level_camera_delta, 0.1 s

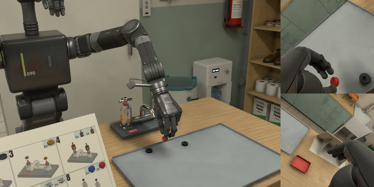R -282 62 1001, 0 100 0, 47 0 -88, 96, tips 15 -12 123, 21 106 124, 4 106 125, -13 107 122, -28 104 102. L 71 481 907, -1 100 0, -44 0 90, 19, tips 15 -29 124, 24 -64 125, 6 -63 125, -10 -43 56, -22 -42 51. Camera 1402, -1 34 94, 100 4 0

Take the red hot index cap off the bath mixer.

R500500500500500500500 L500500500500500500510t500505500i500495500m500495500r500502503l500501503
